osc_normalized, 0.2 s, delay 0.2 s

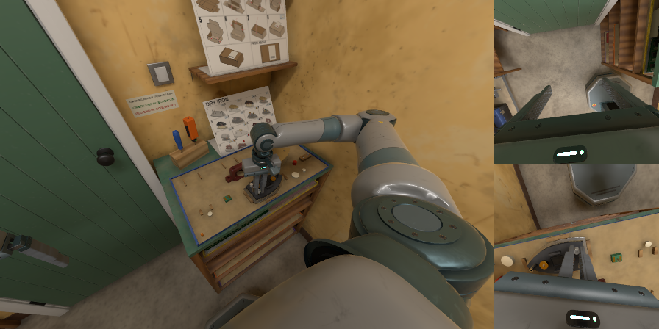R 432 -316 75, 0 0 -100, 37 93 0, 13. L 496 345 142, 0 0 -100, 0 -100 0, 128. Base. Head -34 44. Camera 122 -46 621, 59 -40 -70, -56 -83 0

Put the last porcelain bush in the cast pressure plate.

[-0.001, 0.000, -0.015, 0.000, 0.000, 0.000, 0.83, 0.000, 0.000, 0.000, 0.000, 0.000, 0.000, -1.00, 0.000, 0.000, 0.000, 0.000, 0.000]
